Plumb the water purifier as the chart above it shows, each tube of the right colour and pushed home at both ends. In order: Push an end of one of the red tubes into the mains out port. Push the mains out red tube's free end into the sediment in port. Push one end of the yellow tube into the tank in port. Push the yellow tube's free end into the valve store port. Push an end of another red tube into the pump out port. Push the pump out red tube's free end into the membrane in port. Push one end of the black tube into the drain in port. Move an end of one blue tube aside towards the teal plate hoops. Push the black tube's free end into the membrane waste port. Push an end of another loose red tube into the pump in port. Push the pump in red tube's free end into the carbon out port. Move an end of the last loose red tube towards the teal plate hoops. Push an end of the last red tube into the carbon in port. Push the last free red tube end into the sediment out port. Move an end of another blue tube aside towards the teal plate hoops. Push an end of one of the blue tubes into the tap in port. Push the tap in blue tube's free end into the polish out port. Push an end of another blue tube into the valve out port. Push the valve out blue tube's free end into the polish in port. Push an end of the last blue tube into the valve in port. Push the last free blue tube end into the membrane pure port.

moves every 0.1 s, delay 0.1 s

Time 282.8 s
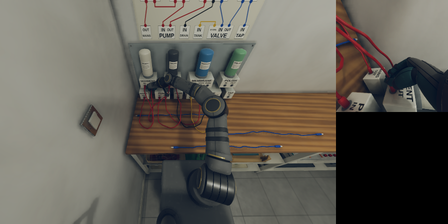C552 R472633408484584552402483497001t517535604i521547605m507549605e550586324 E500552

Rt497510496i498494498m498493498
hold
Rt497509497
Rt497508497i499495498m498494498
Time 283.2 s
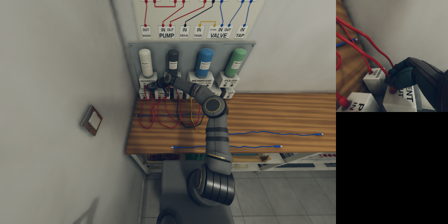C552 R472633408484584552401483497001t517534604i520547605m507550605e550586324 E500552

Rt497507497
hold
Rt497508497
Rt498512496i499493498m499492498
Rt498515494i498491497m499490497
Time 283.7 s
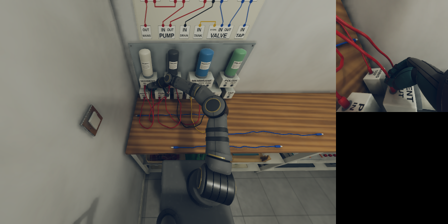C552 R472633408484584552401483496001t516534603i520547605m506550605e550586324 E500552

Rt498516493
Rt498513495i498492497m498491497
Rt497510497i499494498m498493498
Rt497507497i499496498m498494498
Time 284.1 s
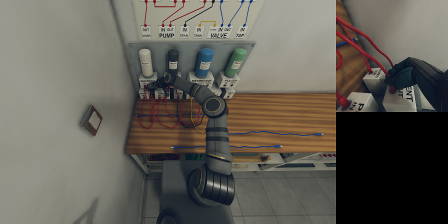C552 R472633408484584552402483497001t517535604i520546605m507549605e550586324 E500552

Rt497505498m498495498
Rt496503499i499497499m498496499
Rt497504499m498495499
Rt497509497i499494498m498493498
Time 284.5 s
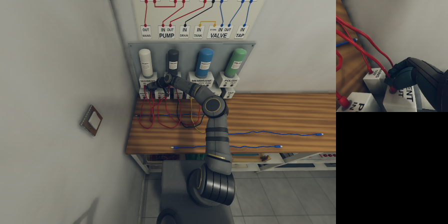C552 R473633408484584552401483497001t517535604i520547605m507550605e550586324 E500552

Rt498513495i498492497m498491497
Rt498511496i498493498m498492498
Rt498509496i498494498m499493498
Rt498508497
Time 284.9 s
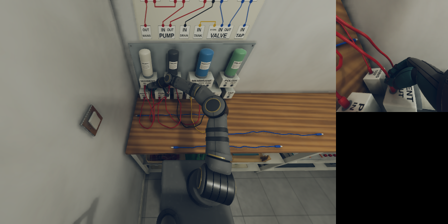C552 R472633408484584552401483496001t516535604i520547605m506550605e550586324 E500552

Rt498507497i499495498m499494498
Rt498506498i499496499m498495499
hold
Rt498508497i499495498m498494498
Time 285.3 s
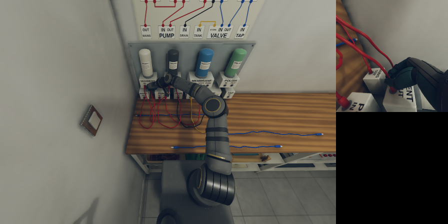C552 R472633408484584552401483497001t516534604i520546605m507550605e550586324 E500552

Rt498507497
Rt498507498i499496498m499495499
Rt498508497i499495498m499494498
Rt498512495i499493497m499492497
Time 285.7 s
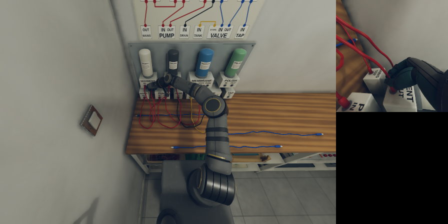C552 R472633408484584552401483497001t516534604i520546605m506550605e550586324 E500552

Rt498513495m498491497
Ri498492497
Rt498514494
Rm498490497
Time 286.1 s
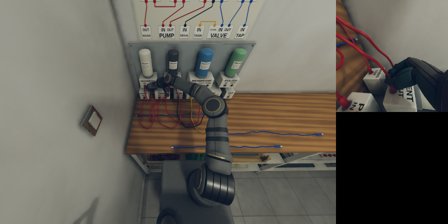C552 R472633408484584552401483497001t516535603i520546605m506550604e550586324 E500552

hold
hold
Rm499491497
Rt499513495
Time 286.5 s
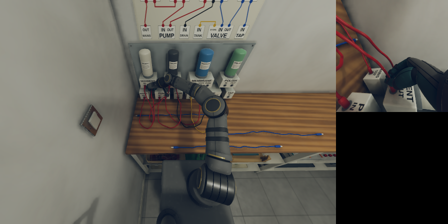C552 R472633408484584552401483496001t516535604i519546605m506550605e550586324 E500552

hold
Rt498512495
Ri499493498m498492498
Rt498511496i499494498
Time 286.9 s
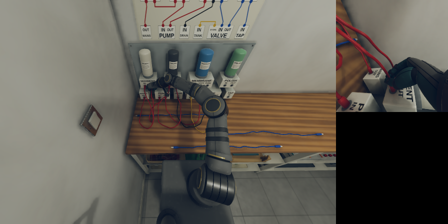C552 R472633408484584552401483497000t516535604i520546605m507550605e550586324 E500552

Rt498510496m498493498
Rt498509497i499495498
Rt498507497m498494498
Rt497506498i499496499
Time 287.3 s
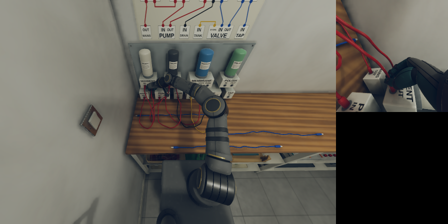C552 R472633408484584552401483497001t516535604i520546605m507550605e550586324 E500552

Rm498495499
Rt498508497i499495498m498494498
hold
hold
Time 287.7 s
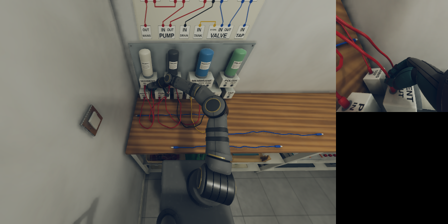C552 R472633408484584552401483497001t516534604i520546605m506550605e550586324 E500552

Rm499493498
Rt498512495i498493497m499491497
Rt498513495i498492497
hold
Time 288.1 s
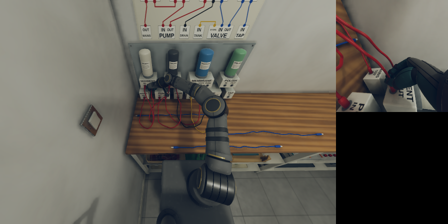C552 R473633408484584552401483497001t516535604i520546605m507550605e550586324 E500552

Rt499514494
Rt498513495
hold
Rt498512495
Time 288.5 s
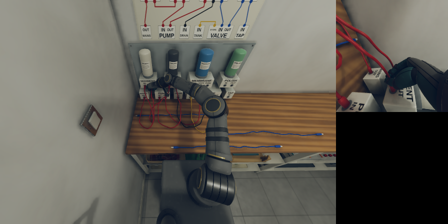C552 R473633408484584552401483497000t516535604i520547605m507550605e550586324 E500552

Rt498511496i499493498m498492498
R504501508t498510496i499494498
R501501502t497503498i499499499m498497499
R500501498t497492500i500507500m499504500
R500500498t497486501i500512500m499509500
R501496498t497485501i500512500m500510501
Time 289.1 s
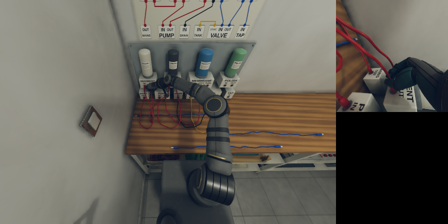C552 R472633406484584553401483498006t515532604i520550605m506551604e551584322 E500552

R501487495t498490501i500507500m499509501
R505477490500502500500t499496500m500503500
R512474481499508501500t500499500m500499500
R521477474498514501500m500498500
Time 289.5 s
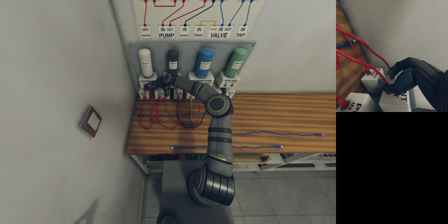C552 R473628404485583553401483500027t512520605i520559605m505560605e552581320 E500552

R529484470498519501500
R537490472498521501500
R546495477498521501500
R555497484497520501500
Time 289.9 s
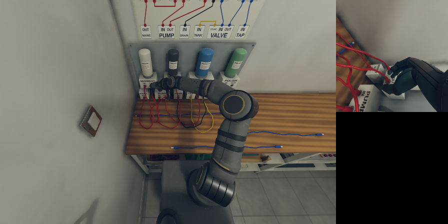C552 R485622393497584554405481524027t513520604i520559605m505559605e556563307 E500552

R560499491497518501500
R563500495498517501500
R563501498498516501500
R563501498498515501500
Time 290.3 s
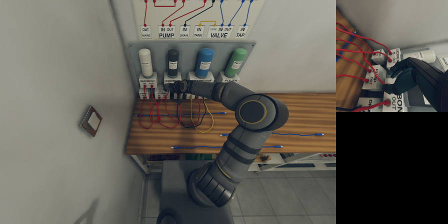C552 R507622390508586551413481546027t513520604i520559605m505558605e561555294 E500552

R563501499499515501500
R564501499499516501500
R564501499499516501500
R563501499498515501500
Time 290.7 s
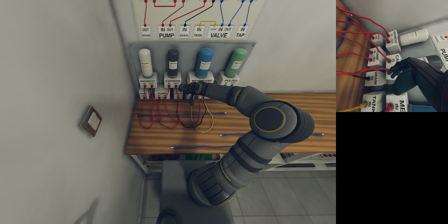C552 R531623389516587547425480563027t513520604i520559605m505558605e566553286 E500552

R563501499498515501500
R563502499499516501500
R564502499499516501500
R563504499499516501500
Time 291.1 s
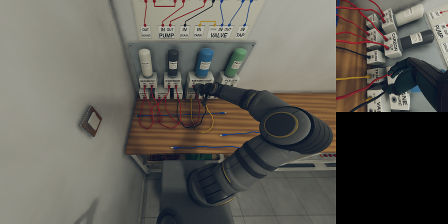C552 R555624389524588541439480577027t513520604i520559605m505558605e570553281 E500552

R561511499499515501500
R557521499499514501500
R551534499499512501500
R544544499499511501500
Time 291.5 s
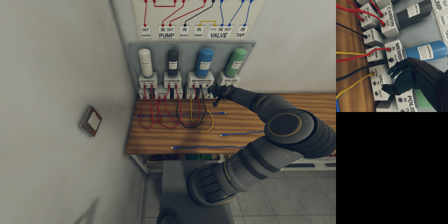C552 R578629388529589535455481587027t513520604i520559605m505558605e574555280 E500552

R539549500500510501500
R537550500500510501500
R537550499500509501500
R537548499500510500500
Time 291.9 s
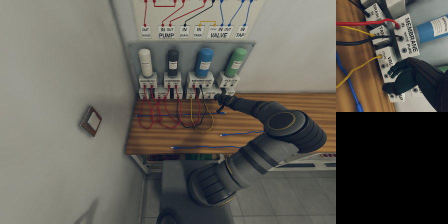C552 R593647388532590531467480592027t513520604i520559605m505558605e582563286 E500552

R537544498500511501500
R535536498500513501500
R529527497500512501500e507517510
R521517498500509500500e504511507
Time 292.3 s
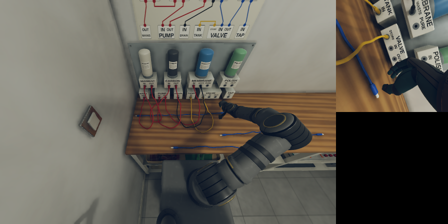C552 R607663387534590526481480596027t513520604i520559605m505558605e588573291 E500552

R511508499500505500500
hold
hold
R500500500
hold
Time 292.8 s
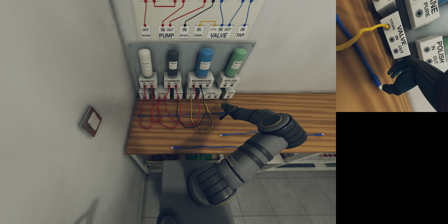C552 R611666387536590523487480597027t513520604i520559605m505558605e589576293 E500552

R499502500500501500500t500501500
R496507500500503500500t501511497i500496499m500495498
R494513500500505500500t500502500i500498500m500498500
R493517499500505500500t501511497i499495499m500494498
R494517499500504500500t500496501i500502501m500501501
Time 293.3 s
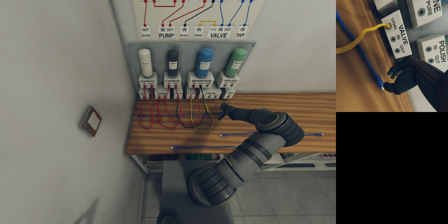C552 R610669387537590522490480597018t513525603i520556605m505556604e588576295 E500552

R497515500500503500500t500497501i500501501
R499511501
R500506500
Rt500498501
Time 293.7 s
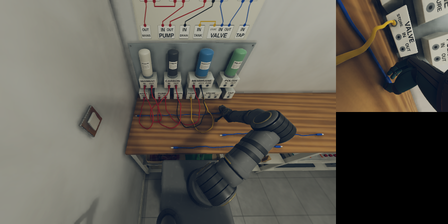C552 R608674387537590521495480598020t512524604i520557606m505556605e587578298 E500552

Rt501497501
Rt501496501
Rt502495501
Rt501501501i500495500m500496500
Rt501502501i500494500m500495500
Rt501503501i500493500m500495500
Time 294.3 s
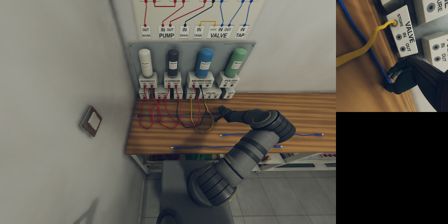C552 R608674387538590521495480598019t512525604i520556606m505556605e587578299 E500552

Rt501504500i500493499m500495500
Rt502500500i500498499m500495500
Rt502502499i500497499m500499499
Rt502511497i499494498m500496498
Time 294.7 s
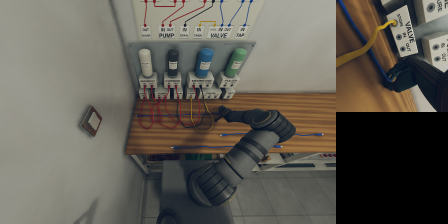C552 R608674387538590521495480598011t511527605i520551606m505550606e587578299 E500552

Rt503519494i498490497m499493496
Rt504523492i498488496m499491496
Rt504521492
Rm500491496
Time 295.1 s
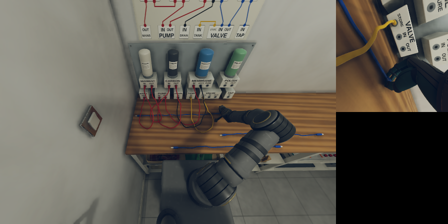C552 R608674386538590521495480598009t511529604i520550606m505550605e587578299 E500552

hold
hold
R502495501
R505488501
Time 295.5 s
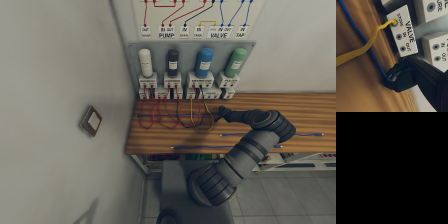C552 R608674386538590521495479598009t511529604i521550606m506550605e588579299 E500552

R508479501t504517494m499492497
R508475500t503514495i498491497m499494497
R507476500
R506482500
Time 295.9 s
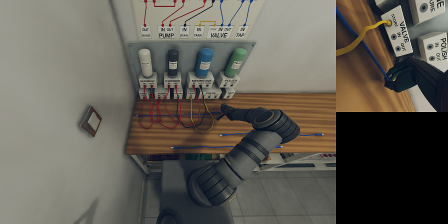C552 R611668386538590521495480598009t511529604i521550606m505550605e586575296 E500552

R504489501
hold
hold
hold
